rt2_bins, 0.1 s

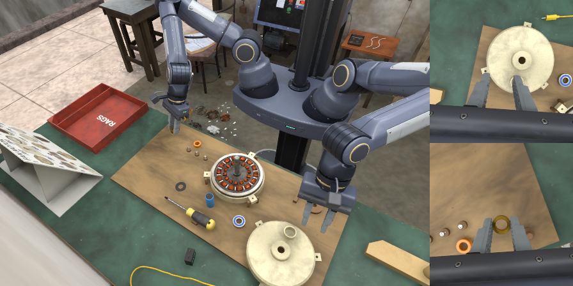R 424 -315 939, 29 -9 -95, -30 -95 0, 26. L 569 274 1046, 34 5 -94, 15 -99 0, 33. Base. Camera 916 270 1673, -52 -41 -75, -56 83 -7

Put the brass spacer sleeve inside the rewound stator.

0 129 135 145 128 128 129 255 128 128 128 128 128 128 178 128 128 128
